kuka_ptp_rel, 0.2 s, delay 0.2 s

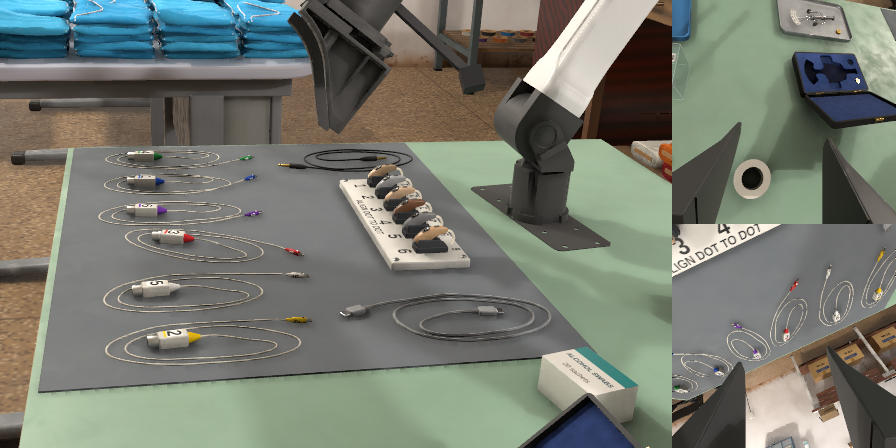R joints -9 -31 133 41 80 11, 310 -303 122, 62 8 -78, 20 95 25, 75. L joints -52 -25 148 46 41 111, 299 354 106, 66 -37 -65, -41 -91 10, 75. Camera 636 554 379, -34 -86 -37, -94 34 5

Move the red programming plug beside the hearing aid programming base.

R: PTP_REL {A1 2.18, A2 11.32, A3 -9.77, A4 7.84, A5 2.91, A6 10.11}
